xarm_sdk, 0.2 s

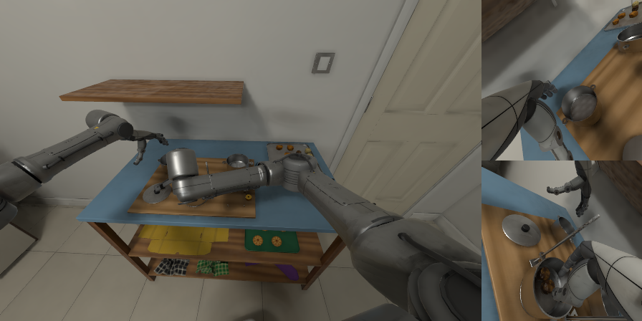R 618 58 76, 7 -19 -98, 97 26 2, 14, tips 15 29 134, 17 71 136, 7 47 72, -11 45 63. L 820 228 115, 1 -1 -100, -82 57 -1, 104, tips 6 32 120, 25 -134 120, 7 -133 121, -11 -135 117. Base. Head -14 38. Camera 141 -19 552, 76 -19 -62, -24 -97 0
right.set_servo_cartesian([618.2, 58.0, 75.9, 178.8, 11.5, 104.7])
right.set_gripper_position(115)
right.move_thumb(15.0, 28.8, 134.3)
right.move_index(16.6, 70.7, 135.7)
right.move_middle(7.0, 47.3, 71.9)
right.move_ring(-10.8, 44.9, 63.4)
left.set_servo_cartesian([819.9, 228.1, 114.7, -179.4, 0.0, -124.8])
left.set_gripper_position(850)
left.move_thumb(6.5, 31.6, 119.6)
left.move_index(25.1, -133.9, 120.5)
left.move_middle(6.7, -133.5, 120.6)
left.move_ring(-11.0, -134.6, 116.8)
base.move(0.0, 0.0, 0.0)
head.move(-13.8, 37.9)

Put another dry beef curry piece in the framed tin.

right.set_servo_cartesian([626.1, 55.0, 103.8, 178.7, 10.8, 106.2])
right.set_gripper_position(194)
right.move_thumb(13.9, 21.1, 134.3)
right.move_index(16.6, 79.4, 135.7)
right.move_middle(7.1, 47.3, 73.4)
right.move_ring(-10.8, 43.9, 68.4)
left.set_servo_cartesian([819.9, 228.4, 114.7, -179.4, 0.0, -124.8])
left.move_thumb(6.4, 32.7, 118.8)
left.move_middle(6.6, -134.3, 120.3)
